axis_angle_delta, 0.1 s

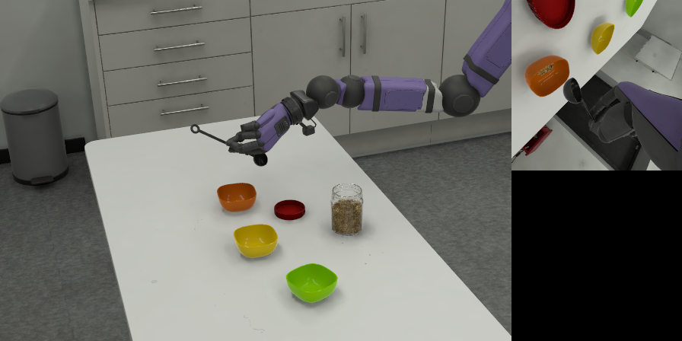R 726 -93 159, 86 -46 -24, 41 88 -23, 0, tips 15 41 121, 25 56 121, 6 55 122, -8 29 64, -17 31 57. Camera 1121 1599 971, -23 -86 -45, -96 27 -4

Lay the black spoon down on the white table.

position: -1.0 -1.8 -1.0; rotation: 0.72 0.65 -0.24 14.4; thumb: 0.2 1.0 -0.4; index: -0.2 -0.7 -0.2; middle: 0.0 -0.4 -0.2; ring: 0.0 0.0 -0.1; little: 0.1 0.0 0.1
